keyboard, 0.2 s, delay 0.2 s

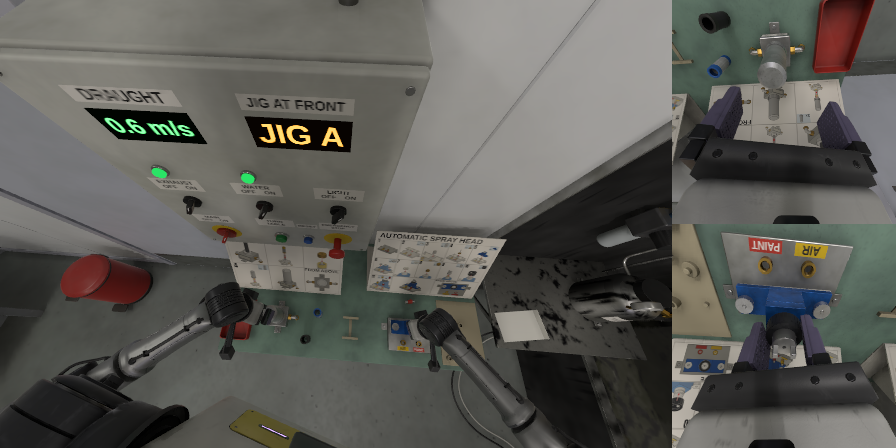R 275 836 14, 0 100 0, -98 0 -19, 40. L -239 693 56, 0 100 0, -95 0 32, 94. Base. Camera 938, 0 90 44, 100 0 0

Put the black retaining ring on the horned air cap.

R> e23 x10
